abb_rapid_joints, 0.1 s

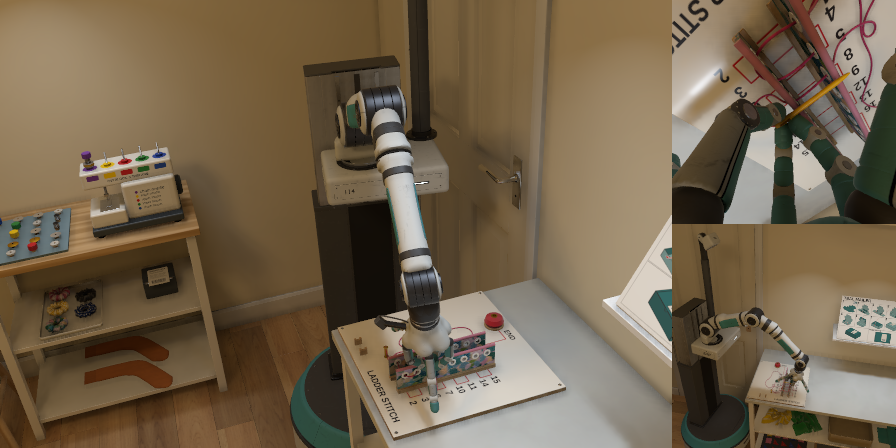R joints -3 59 73 7 61 -102, 650 58 71, -23 10 -97, -16 98 14, 7, tips 0 -11 147, 112 -36 129, 7 10 147, -7 9 147, -113 -37 129. Torso joints 738. Base. Camera 1838 -166 1095, -88 4 -48, 9 99 -9
MoveAbsJ [-2.8,59.2,73.4,7.2,60.8,-101.8], vmax, fine, tool0;
g_MoveTo 6.9;
Set_thumb [0.0,-10.6,146.8];
Set_index [112.2,-36.5,129.4];
Set_middle [7.5,9.7,146.8];
Set_ring [-7.0,9.1,147.0];
Set_little [-112.8,-36.6,129.1];
Set_torso [738.2];
Set_base [0.0,0.0,0.0];

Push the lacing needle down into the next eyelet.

MoveAbsJ [-2.9,59.1,73.4,7.2,60.9,-101.8], vmax, fine, tool0;
g_MoveTo 0.0;
Set_thumb [0.0,-9.5,146.8];
Set_index [113.2,-36.5,129.4];
Set_middle [6.5,8.7,146.8];
Set_ring [-6.0,8.1,147.0];
Set_little [-112.8,-37.6,129.1];
